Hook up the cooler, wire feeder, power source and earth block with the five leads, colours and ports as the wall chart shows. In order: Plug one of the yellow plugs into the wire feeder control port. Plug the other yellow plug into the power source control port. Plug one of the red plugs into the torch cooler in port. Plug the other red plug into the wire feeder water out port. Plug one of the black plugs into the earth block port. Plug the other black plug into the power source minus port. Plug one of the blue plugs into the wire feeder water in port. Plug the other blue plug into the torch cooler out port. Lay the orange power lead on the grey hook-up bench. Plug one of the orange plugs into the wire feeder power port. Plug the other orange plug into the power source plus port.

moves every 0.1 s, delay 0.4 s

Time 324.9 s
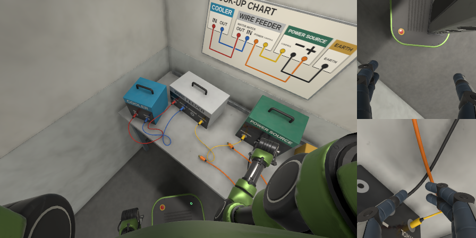C557 R614710327497599510406501465031t500476646i512524647m488524647e548653246 L445764228500600499511499401126t500575645i512426647m488426647e456641195 E493557

R466518530502490501500
R473515524501493501500
R483510514
hold
hold
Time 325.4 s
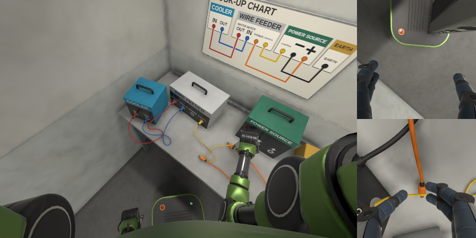C557 R597715342494599511415500448031t500476646i512524647m488524647e551654247 L445764228500600499511499401126t500575645i512426647m488426647e456641195 E493557

hold
hold
hold
hold
hold
R501500500
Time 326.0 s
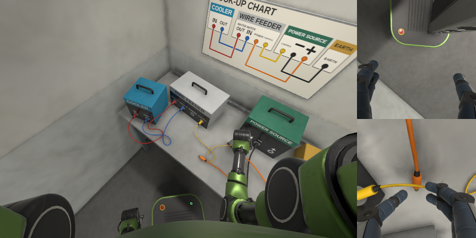C557 R591719347492599511417500444031t500476646i512524647m488524647e553654250 L445764228500600499511499401126t500575645i512426647m488426647e456641195 E493557

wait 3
R504499492498499498500
R508498485495499496500
R512497478492498494500
R514499475491498493500
R513506477490497493500
R509515481490497493500
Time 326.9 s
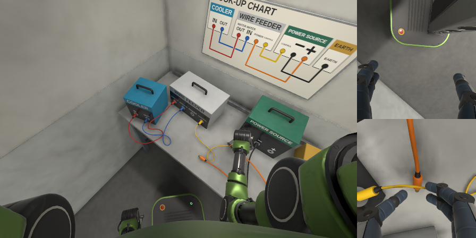C557 R592719346493599510418500443031t500476646i512524647m488524647e553654250 L445764228500600499511499401126t500575645i512426647m488426647e456641195 E493557

R505521488491497494500
R502524495494498495500
R501522498
R500517500
R500510500
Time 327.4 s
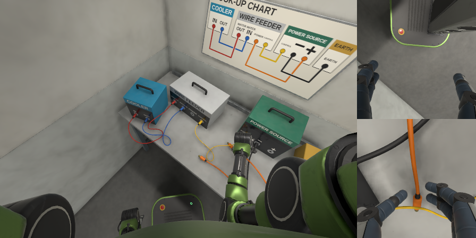C557 R598722336504600495420500440032t500475646i512524647m488524647e552654248 L445764228500600499511499401126t500575645i512426647m488426647e456641195 E493557

R499505500500500500500
hold
hold
hold
R500499500t500506500i500494500m500494500
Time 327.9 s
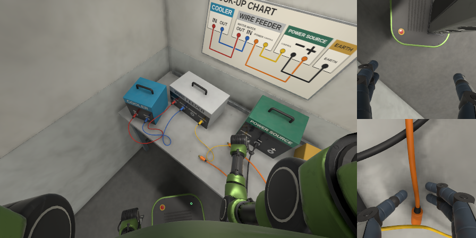C557 R598729336506600493420500439031t500475646i512524647m488524647e553654250 L445764228500600499511499401126t500575645i512426647m488426647e456641195 E493557

hold
Rt500506500i500494500m500494500
Rt500506500i500494500m500494500
Rt500506500i500494500m500494500
Rt500506500i500494500m500494500
Rt500506500i500494500m500494500
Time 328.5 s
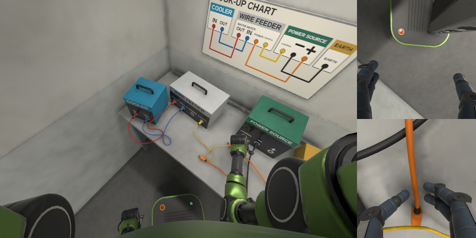C557 R598729336506600493421500439021t500481646i512519647m488519647e553654250 L445764228500600499511499401126t500575645i512426647m488426647e456641195 E493557

Rt500506500i500494500m500494500
Rt500506500i500494500m500494500
Rt500505499i500494499m500494499
R501499496t500505498i500496498m500495498
R503499490t500511495i500492496m500490496
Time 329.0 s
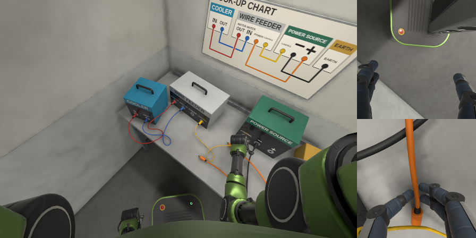C557 R598729336506600493420500439006t500489646i512511647m488511647e553654250 L445764228500600499511499401126t500575645i512426647m488426647e456641195 E493557

R505498483t500515492i500489495m500487494
R507496475t500515492i500489495m500487494
R507492471
R506486471501498501500
R502478476503496502500
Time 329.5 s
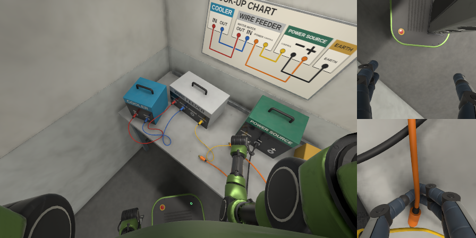C557 R598729334506600493421500439000t500493645i512506646m488507647e552654249 L445764228500600499511498401126t500575645i512426647m488426647e456641195 E493557

R499471482504494503500
R496466488505493504500
R495464491505492505500
R494464491505492505500
R494466491504492504500
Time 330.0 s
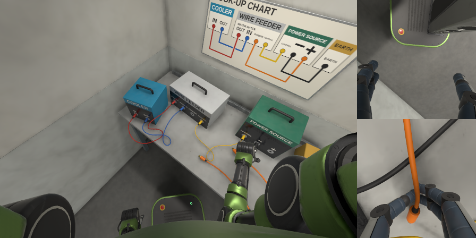C557 R601724324505600495422500437000t500495644i512505645m488507646e548653240 L445764228500600499511499401126t500575645i512426647m488426647e456641195 E493557

R495473493503494503500
R497484496
hold
R500498500
hold
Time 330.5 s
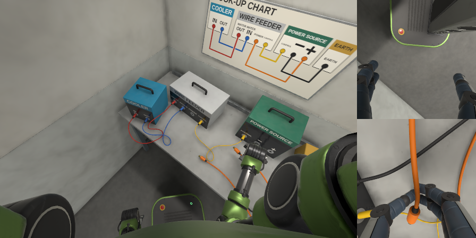C557 R598709320499600502430501429000t500495644i512505645m488507646e542651233 L445764228500600499511499401126t500575645i512426647m488426647e456641195 E493557

hold
hold
hold
hold
R490499504500499500500
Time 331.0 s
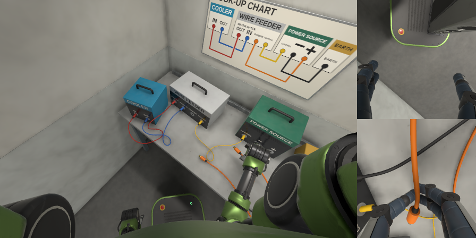C557 R598706319497600503431500428000t500495644i512505645m488507646e540651232 L445764228500600499511499401126t500575645i512426647m488426647e456641195 E493557

R480499509
R468499514500498500500
R461500518500497500500
R456500520
R454499521500497501500
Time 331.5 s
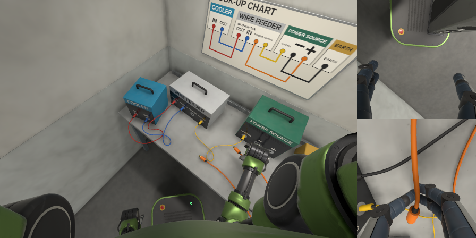C557 R596706320497600503431500427000t500495644i512505645m488507646e541651232 L445764228500600499511499401126t500575645i512426647m488426647e456641195 E493557

R453499521500497501500
R453499521501497501500
R453499522500497501500
R453500522500497501500
R453501522500497500500
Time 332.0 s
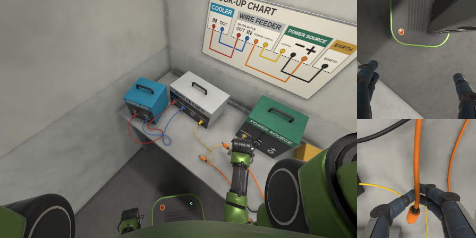C557 R580706328497600503434500425000t500495644i512505645m488507646e547651229 L445764228500600499511499401126t500575645i512426647m488426647e456641195 E493557

R453503522500497500500
R454505522500497501500
R454508522500496501500
R455511521
R455513522500497501500
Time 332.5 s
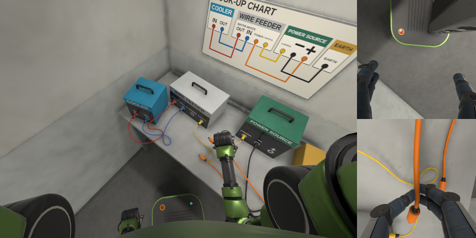C557 R560706337497600503438500422000t500495644i512505645m488507646e554652235 L445764228500600499511499401126t500575645i512426647m488426647e456641195 E493557

R457516521500497501500
R458519521500497501500
R461524520500497500500
R464529518500497500500
R471534514500497500500
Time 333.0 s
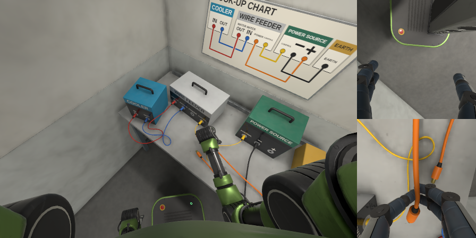C557 R541711346497600502441500419000t500495644i512505645m488507646e556654247 L445764228500600499511499401126t500575645i512426647m488426647e456641195 E493557

R479536511500497501500
R486533507501497501500
R492526504
R496516501
hold
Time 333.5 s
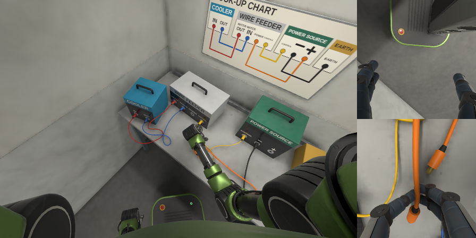C557 R526723354497600502445500417000t500495644i512505645m488507646e551654259 L445764228500600499511499401126t500575645i512426647m488426647e456641195 E493557

R500502500
hold
hold
hold
Rt500511495i500492497m500490496
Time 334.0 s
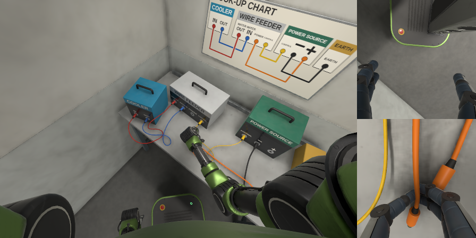C557 R523731356496600502447500416000t500495644i512505645m488506646e549653264 L445764228500600499511499401126t500575645i512426647m488426647e456641195 E493557

Rt500500498i500502499m500500498
Rt500488501i500512501m500510500
Rt500484501i500515501m500514500
Rt500484502i500514501m500514501
Rt500492501i500511501m500508501
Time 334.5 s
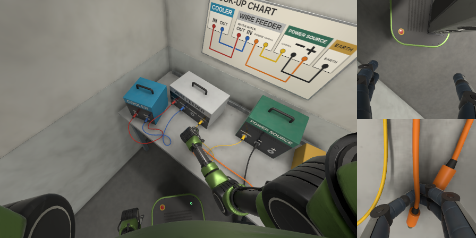C557 R523732356496600503447500416000t500494644i512505646m488507646e549653264 L445764228500600499511499401126t500575645i512426647m488426647e456641195 E493557

Ri500508500
hold
R500494499i500501500m500499500
R500483499i500497500
R497472502500502500500t500498500i500499500m500502500
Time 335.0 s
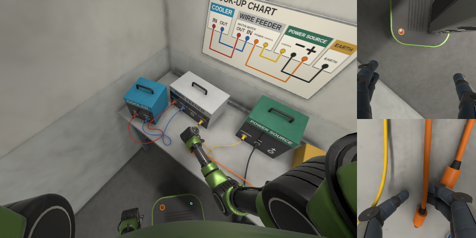C557 R523732356496600503447500415027t500478646i512522647m488521647e549653264 L445764228500600499511498401126t500575645i512426647m488426647e456641195 E493557

R493465506501505502500m500503500
R486468513502510503500t500498500
R478478521503514504500m500502499
R474488525504516504500
R475495525503515504500m500499500
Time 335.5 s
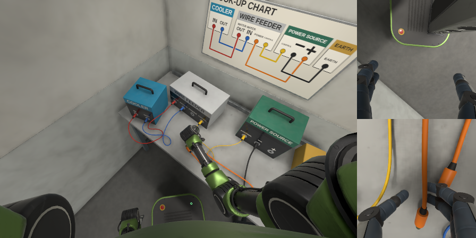C557 R522724357496600503445500417029t500477646i512523647m488522647e549653263 L445764228500600499511499401126t500575645i512426647m488426647e456641195 E493557

R481498518503511503500m500499500
R490499510
hold
hold
hold
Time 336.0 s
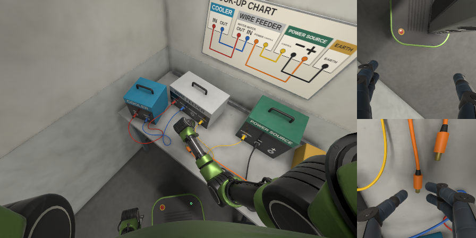C557 R513718366491599509429500429031t500476646i512523647m488523646e544651272 L445764228500600498511498401126t500575645i512426647m488426647e457641195 E493557

hold
R502506496500501501500
R504512493500502501500
R506519490500503501500
R506522490500504500500
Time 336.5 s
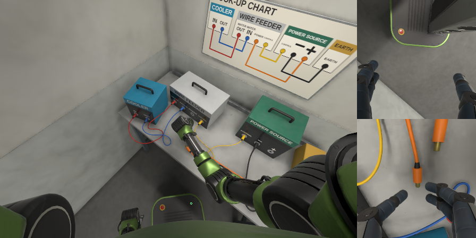C557 R511718367491599510428500431030t500476646i512523647m488523646e543651274 L445764228500600499511499401126t500575645i512426647m488426647e456641195 E493557

R505523491500503500500
R503522494500502500500
R502518496
R501513498
R500508499
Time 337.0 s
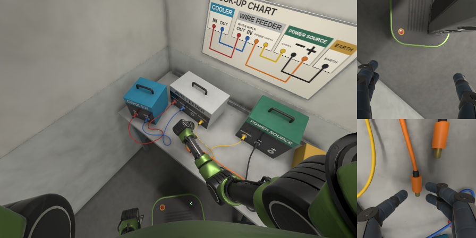C557 R513725364491599510425500433030t500476646i512523647m488523646e544651272 L445764228500600499511498401126t500575645i512426647m488426647e456641195 E493557

hold
hold
hold
Rt500505500i500497500m500496500
Ri500496500
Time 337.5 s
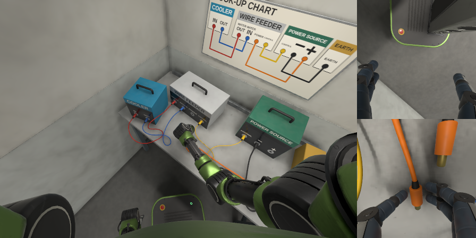C557 R514731363491599510425500434030t500476646i512523646m488523646e544651272 L445764228500600499511498401126t500575645i512426647m488426647e457641195 E493557

Rt500505500m500496500
Rt500505500i500496500m500496500
Rt500505500i500496500m500496500
Rt500503500i500496500m500496500
Ri500501500m500499500
Rt500513494i500492497m500491496
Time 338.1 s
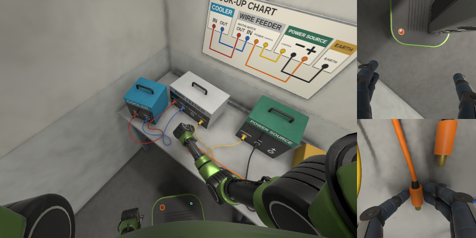C557 R514731363491599510425500434022t500481646i512520646m488519646e544651273 L445764228500600499511498401126t500575645i512426647m488426647e457641195 E493557

Rt500524487i500483493m500482492
Rt500532481i500476489m500475488
R501498500t500529483i500475489
R501493500t500528484
R501486499t500527485m500474489
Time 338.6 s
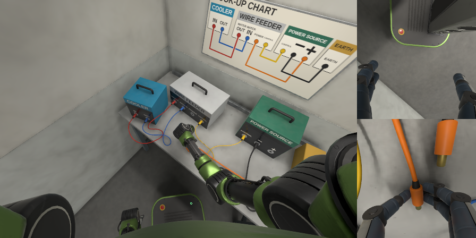C557 R514731363491599510425500434017t500484645i512518646m488518646e544651273 L445764228500600499511499401126t500575645i512426647m488426647e457641195 E493557

R500477499
R500470499
R500465499
R500465499
R500475499
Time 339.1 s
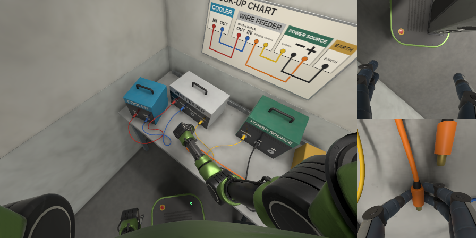C557 R514730363491599510425500434015t500486644i512518646m488518646e544651272 L445764228500600499511498401126t500575645i512426647m488426647e457641195 E493557

hold
hold
R500499500
R500499500
hold
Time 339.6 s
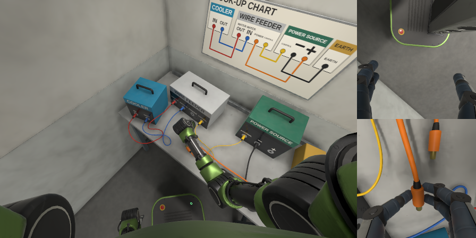C557 R514716363491599511425500434015t500486644i512518646m488518646e545652269 L445764228500600499511498401126t500575645i512426647m488426647e456641195 E493557

R500499501499503501500
R499499505498507502500
R499499509497512503500
R498498512497516504500
R498499513497519504500
R497498514496521505500
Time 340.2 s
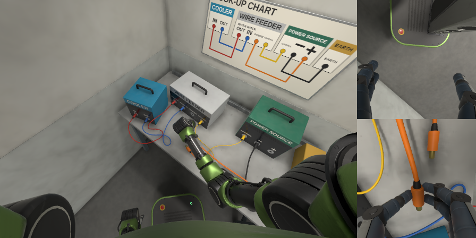C557 R514716363490599510424499435015t500486644i512518646m488518646e545652270 L445764228500600499511499401126t500575645i512426647m488426647e456641195 E493557

R497498514496522505500t500526486m500474488
R498498514497522506500
R498499514497521506500
R499499514497521506500
R499498514498521506500
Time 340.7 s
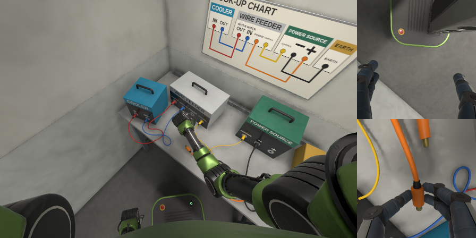C557 R513716368486599508410491457015t500486644i512518646m488518646e542650278 L445764228500600499511498401126t500575645i512426647m488426647e457641195 E493557

R499499514498521506500
R500499514499521506500
R500499514499522506500
R501500514500522506500
R501499514500522507500
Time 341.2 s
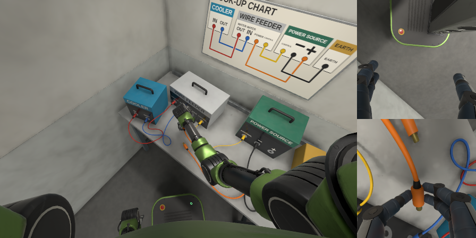C557 R511716375480597510402481490015t500486644i512518646m488518646e539645289 L445764228500600498511498401126t500575645i512426647m488426647e457641195 E493557

R502500513500521507500
R503500513501521507500
R504501512501521506500
R504501513502521506500t500526487i500474488
R505502512502521507500
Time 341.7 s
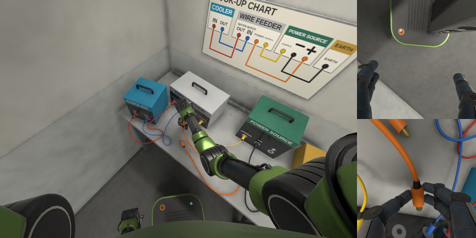C557 R512716381475596516406472518015t500486644i512518646m488518646e538642295 L445764228500600498511498401126t500575645i512426647m488426647e457641195 E493557

R506502512502522507500
R507502512503521506500
R508502512503520505500
R511504513503516504500
R516506517
